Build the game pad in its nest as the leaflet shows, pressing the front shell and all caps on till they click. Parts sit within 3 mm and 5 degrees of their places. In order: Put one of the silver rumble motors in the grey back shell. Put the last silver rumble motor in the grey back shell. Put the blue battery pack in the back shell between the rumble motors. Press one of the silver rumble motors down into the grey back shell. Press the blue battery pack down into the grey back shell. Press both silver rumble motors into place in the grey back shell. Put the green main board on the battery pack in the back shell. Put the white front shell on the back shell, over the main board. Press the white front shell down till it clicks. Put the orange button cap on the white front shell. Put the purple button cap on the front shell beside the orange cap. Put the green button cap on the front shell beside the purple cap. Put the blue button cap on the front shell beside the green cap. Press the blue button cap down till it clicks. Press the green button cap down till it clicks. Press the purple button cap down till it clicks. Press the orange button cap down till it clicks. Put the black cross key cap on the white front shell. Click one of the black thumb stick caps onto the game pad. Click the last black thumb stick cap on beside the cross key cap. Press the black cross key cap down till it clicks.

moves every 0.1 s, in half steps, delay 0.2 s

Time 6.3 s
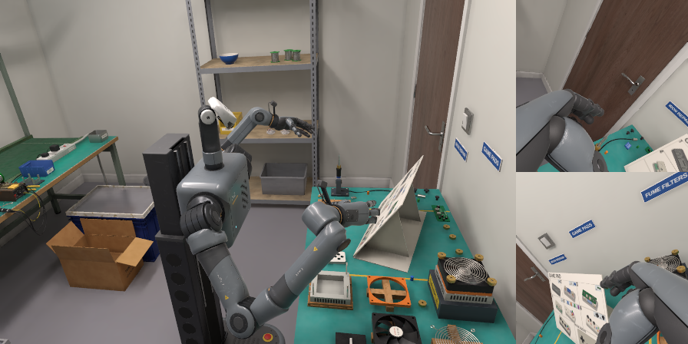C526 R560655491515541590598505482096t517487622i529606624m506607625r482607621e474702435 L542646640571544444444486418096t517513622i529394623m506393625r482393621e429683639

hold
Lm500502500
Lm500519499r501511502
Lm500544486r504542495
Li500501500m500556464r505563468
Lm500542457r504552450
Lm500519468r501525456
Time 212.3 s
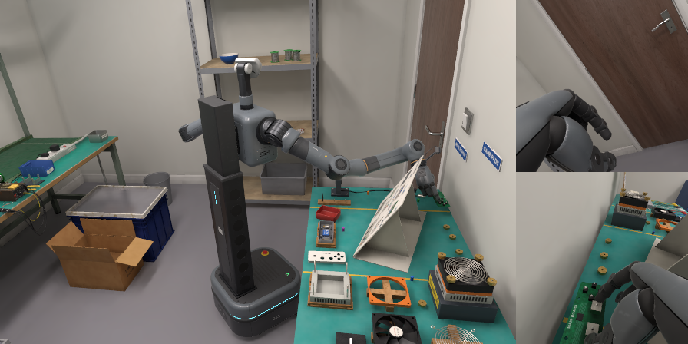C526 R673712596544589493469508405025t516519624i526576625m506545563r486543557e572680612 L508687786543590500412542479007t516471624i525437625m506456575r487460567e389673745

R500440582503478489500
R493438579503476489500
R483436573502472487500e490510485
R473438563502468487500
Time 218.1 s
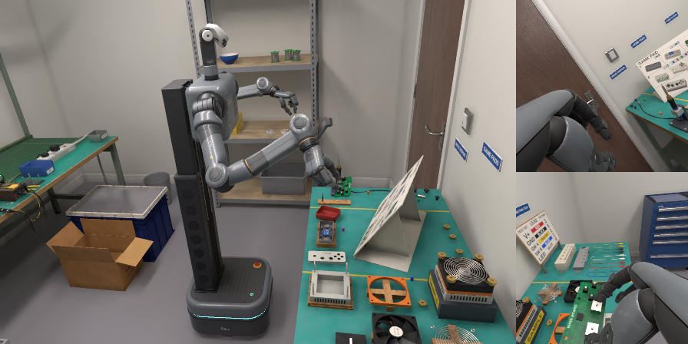C526 R538644503559578479455511411025t516519624i526576625m506545563r486543557e446651549 L536647723532590472420542543007t516471624i525437625m506456575r487460567e420633771

R503500501 L501500502 B482501454
B486500463
R504500503 B490500473
B494500482
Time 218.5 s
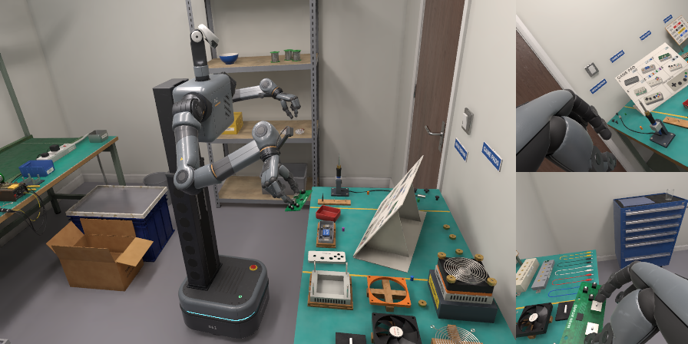C526 R504644491556578470442511419025t516519624i526576625m506545563r486543557e421651550 L535647708528590467427542554007t516471624i525437625m506456575r487460567e428633773

R505500502
R505500502 L501500502
L501500502
hold
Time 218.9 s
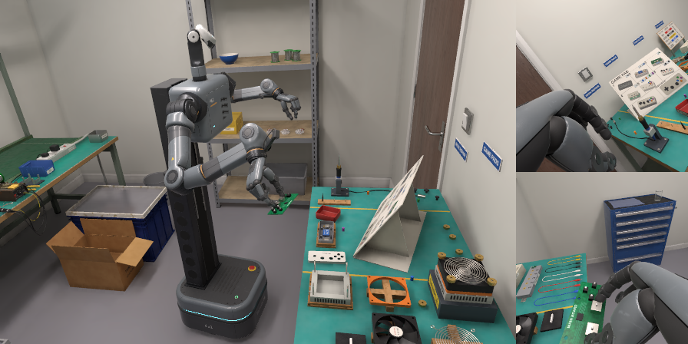C526 R501644490555578469441510420025t516519624i526576625m506545563r486543557e417651551 L535647707527590467428542556007t516471624i525437625m506456575r487460567e429633773

hold
hold
hold
hold
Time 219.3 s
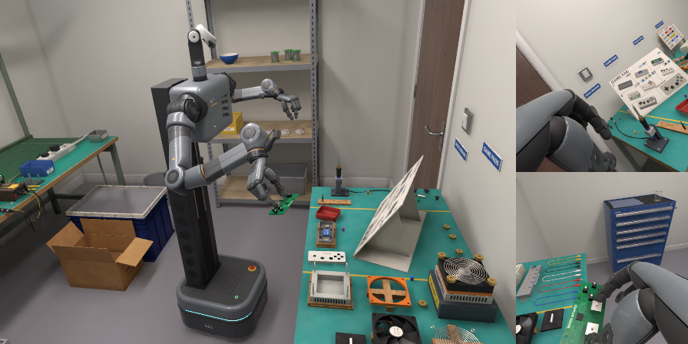C526 R500644490555578469440510420025t516519624i526576625m506545563r486543557e417651551 L536647706527590467428542556007t516471624i525437625m506456575r487460567e430633773

hold
R505512513501498502500
R510528531
R517544548502496504500
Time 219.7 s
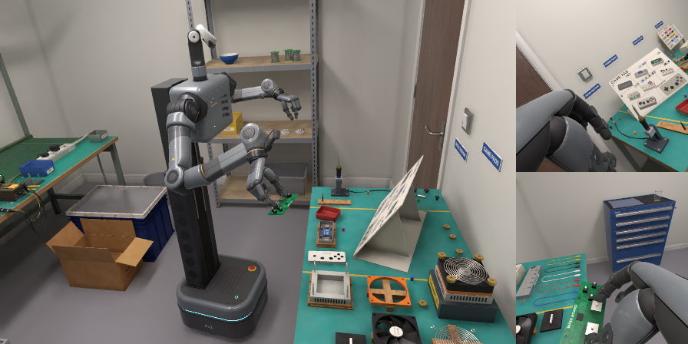C526 R501645490554578470441510420025t516519624i526576625m506545563r486543557e417651551 L536647706527590467429542556007t516471624i525437625m506456575r487460567e430633773

R521556559502494504500
R525564566502492504500e492522523
R527570570503492505500e495522523
R525572571503492505500e500522525
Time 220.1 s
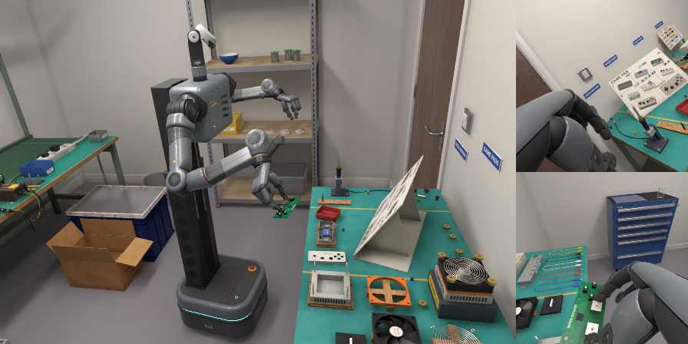C526 R506658504553580473444510418025t516519624i526576625m506545563r486543557e416656556 L536647706527590467429542556007t516471624i525437625m506456575r487460567e430633773

R526574572503492505500e501522527
R526574572503492505500e503522526
R527574570503492505500e506520527
R527574570503492505500e507518526
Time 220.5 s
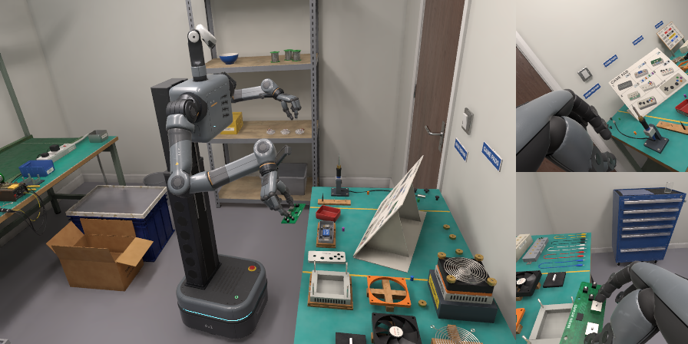C526 R510672518551583477448509415025t516519624i526576625m506545563r486543557e416661561 L536647706527590467429542556007t516471624i525437625m506456575r487460567e430633773

R527572570503492505500e512516525
R525572571504492507500e514518526
R526572572504492507500e517516527
R526572572504490507500e517516527
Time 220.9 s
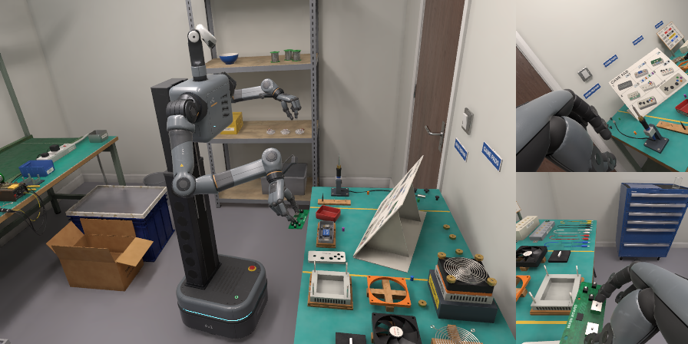C526 R516688533549585481452508413025t516519624i526576625m506545563r486543557e418665567 L536647706527590467429542556007t516471624i525437625m506456575r487460567e430633773

R528570571503490505500e520514528
R527568574503492505500e525514529
R527564574501492506500e528512530
R524556569500494504500e527512528
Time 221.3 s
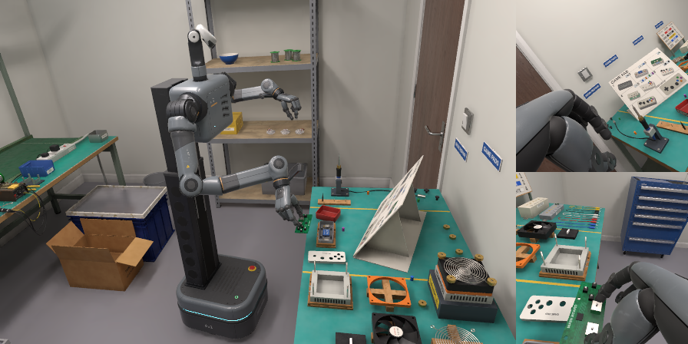C526 R523705551545588487458508410025t516519624i526576625m506545563r486543557e423668573 L536647706527590467429542556007t516471624i525437625m506456575r487460567e430633773

R521544559502496504500e524508528
R516530546e519506522
R510518531501498502500
R505508513500498500500
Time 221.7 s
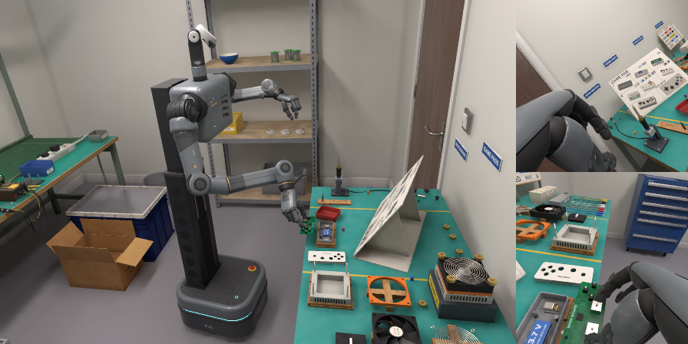C526 R527714563543589488460507409025t516519624i526576625m506545563r486543557e428670579 L536647706527590467429542556007t516471624i525437625m506456575r487460567e430633773

R502500504
hold
hold
hold
hold
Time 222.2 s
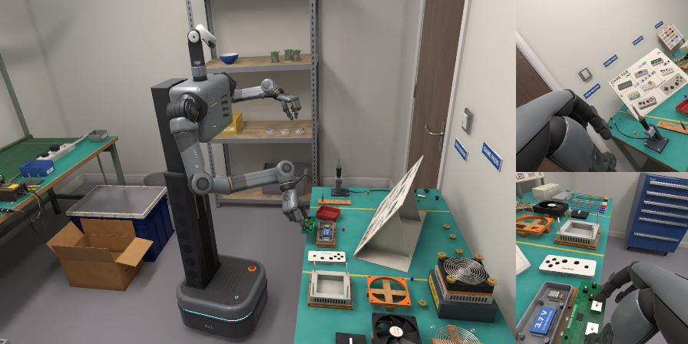C526 R527714564544589489461507408025t516519624i526576625m506545563r486543557e429670579 L536647706527590467429542556007t516471624i525437625m506456575r487460567e430633773

R502500499
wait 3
R514502497498500496500
R530504493496500493500
R544506489493500492500
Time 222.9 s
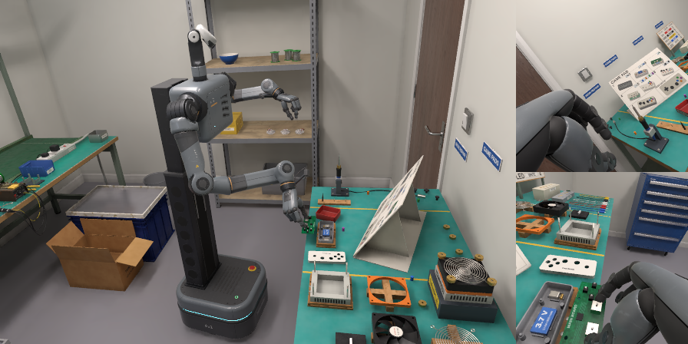C526 R528714564544589488461507408025t516519624i526576625m506545563r486543557e430670580 L536647706527590467429542556007t516471624i525437625m506456575r487460567e430633773

R553508489492500490500
R555508488492500490500
R550508486494500489500
R532512492496500493500
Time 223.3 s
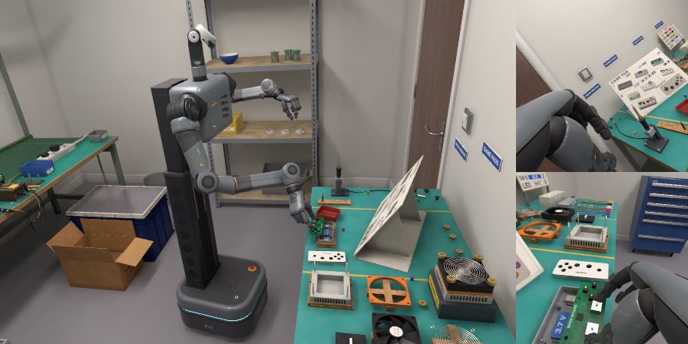C526 R538716561549586484461505408025t516519624i526576625m506545563r486543557e438668581 L536647706527590467429542556007t516471624i525437625m506456575r487460567e430633773

R516514496498500496500
R504510500
hold
hold
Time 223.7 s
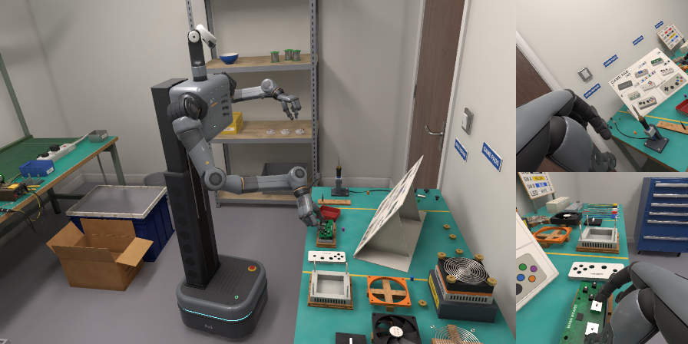C526 R544719559553583482461504408025t516519624i526576625m506545563r486543557e442667582 L536647706527590467429542556007t516471624i525437625m506456575r487460567e430633773

hold
R499502498500498504500
R499504498501496506500
R499506498e502496492
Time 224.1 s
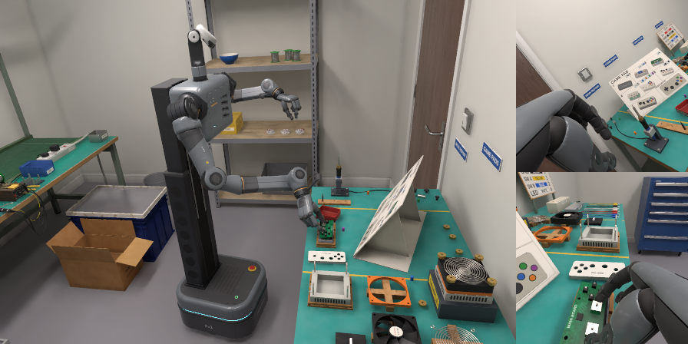C526 R544719559552584482462504408025t516519624i526576625m506545563r486543557e442667582 L536647706527590467429542556007t516471624i525437625m506456575r487460567e430633773

R498508501501498502500
hold
R497502504
R496500505
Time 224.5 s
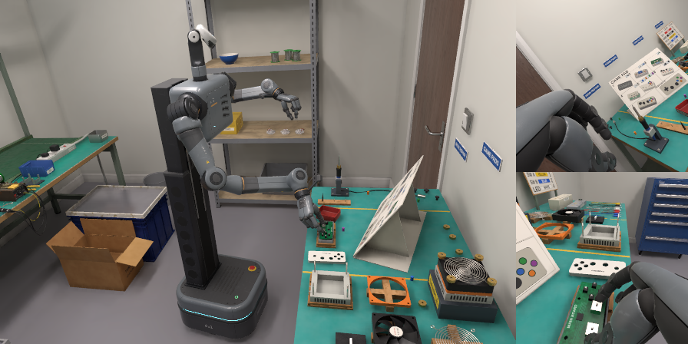C526 R544720560550585484463504407025t516519624i526576625m506545563r486543557e442667581 L536647706527590467429542556007t516471624i525437625m506456575r487460567e430633773

R496500505
R498500501503500505500
R502500499507500512500
R504502498509500513500
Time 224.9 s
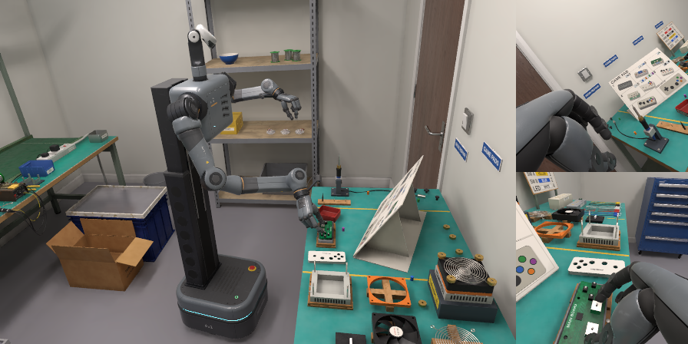C526 R543721560549586485463504407025t517519624i526576625m506545563r486543557e442667581 L536647706527590467429542556007t516471624i525437625m506456575r487460567e430633773

R504504498509500513500
R504504495508500510500
R504504498504500507500
R501504497502500504500
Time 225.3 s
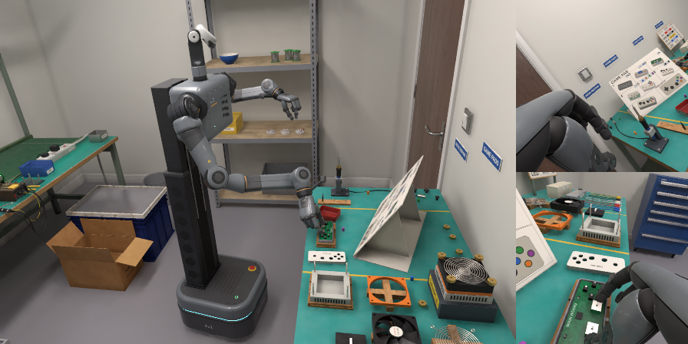C526 R544721560542590490463507407025t517519624i526576625m506545563r486543557e445666582 L536647706527590467429542556007t516471624i525437625m506456575r487460567e430633773

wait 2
Rt503512498i499488498
Rt501504500i500496500
Rt500499500i500501500
Rt500499500i500501500
Rt500498500i500502500
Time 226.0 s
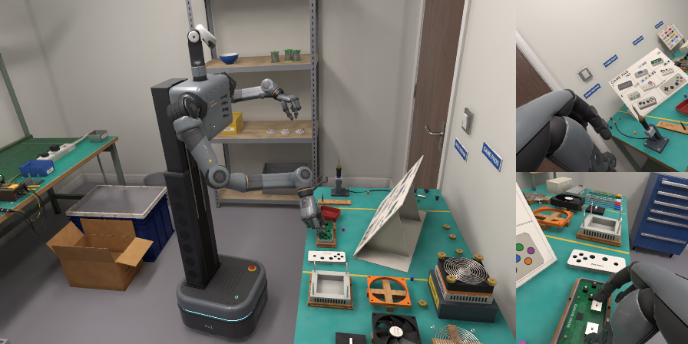C526 R544721560540591491463507407028t517517624i526577625m506545563r486543557e446665582 L536647706527590467429542556007t516471624i525437625m506456575r487460567e430633773

Rt500498500i500503500
Rt500497500i500503500
Rt500498500i500504500
R500500500
R500490500i500504500
R500474500t500498500
R499460498t500498500i500499500m500499502r500499502
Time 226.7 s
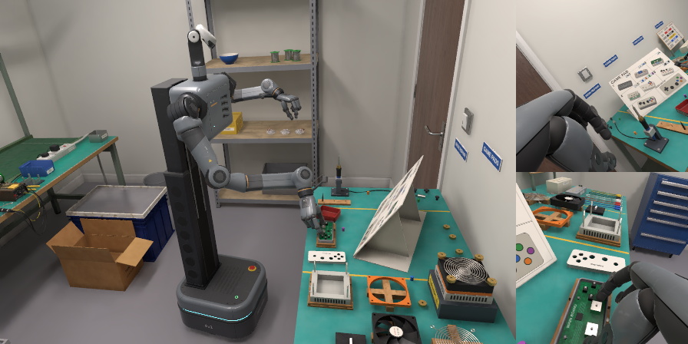C526 R544721560540591491463507407032t517515624i527581625m506545563r486543557e446665582 L536647706527590467429542556007t516471624i525437625m506456575r487460567e430633773

R500456500i500497500m500499506r500499505
R500462500m500498507r500499505
R500472500m500499507r500499505
Rt500501500m500500506r500499505
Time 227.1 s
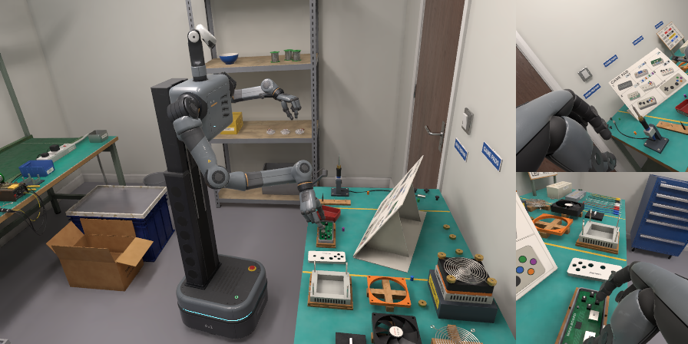C526 R544712560540591491463508407032t517513624i526579625m506543569r487542561e445665581 L536647706527590467429542556007t516471624i525437625m506456575r487460567e430633773

R500496500r500499504
Rr500499503
hold
Rt500497499i500503500m500500501 L503498501
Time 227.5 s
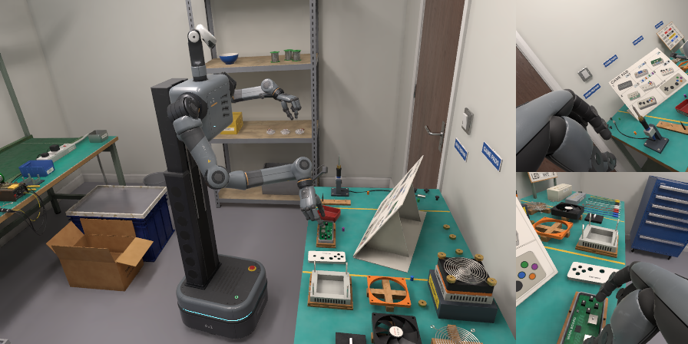C526 R544711560540591491463508407031t517514624i526579625m506544574r487540566e445665580 L536647706527590467429542556007t516471624i525437625m506456575r487460567e430633773

R496494500500494500500t500491499i501509500 L515490506
R492486502500486500500t500491500e479500479 L531480510
R487482501500476500500 L548466517
R482478496498470501500 L560454522
R479478491498466501500 L571448525
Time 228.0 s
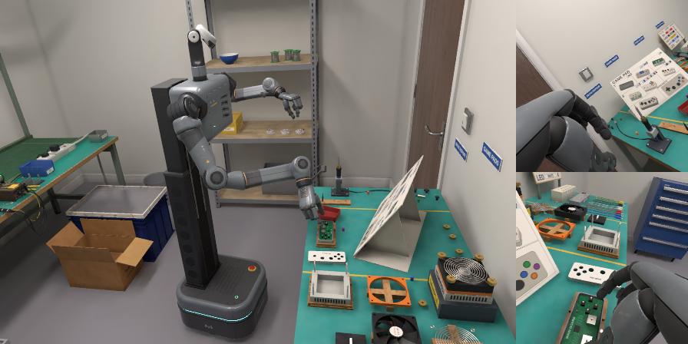C526 R543708560541591495472507404044t516505624i527587625m506543575r487540566e441665577 L542643708527590467429542556007t516471624i525437625m506456575r487460567e437632776

R480476488500464500500 L576446526
R478478485500464500500 L579446527
R479480482500464500500 L579450527
R478482480500464500500e450480455 L571458525
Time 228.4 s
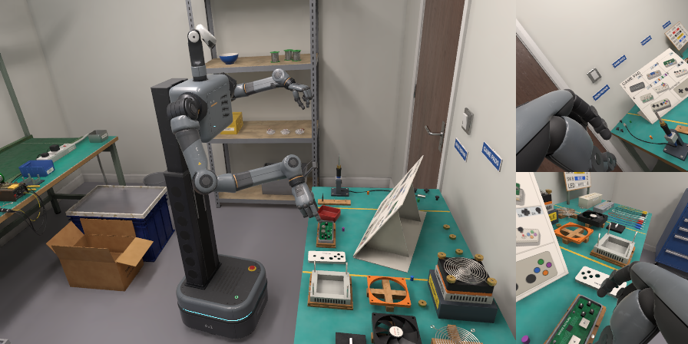C526 R539704558541591504494507400045t516504624i527588625m506543575r487540567e430664569 L556633713526590466429542556007t516471624i525437625m506456575r487460567e454627780

R479482479500464500500 L559464520
R479484478500464500500 L543474515
R478486476500464500500 L526482511
R477486474500464500500 L512490505
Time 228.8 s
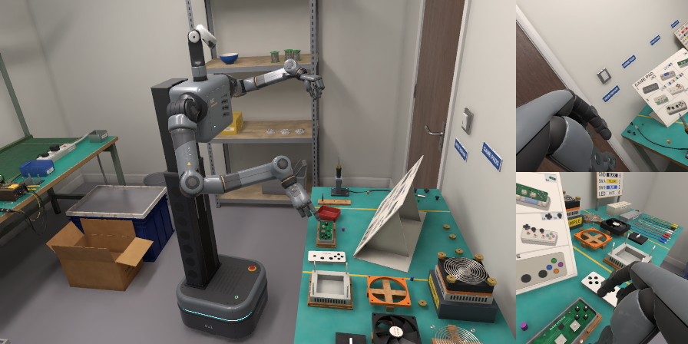C526 R534700555538591515521507403045t516504624i527588625m506543575r487540567e420660560 L570624718526590466429542556007t516471624i525437625m506456575r487460567e466622780

R478486476500464500500
R478486473500464500500
R480486472500462500500e464450460
R479488475500462500500e469446460
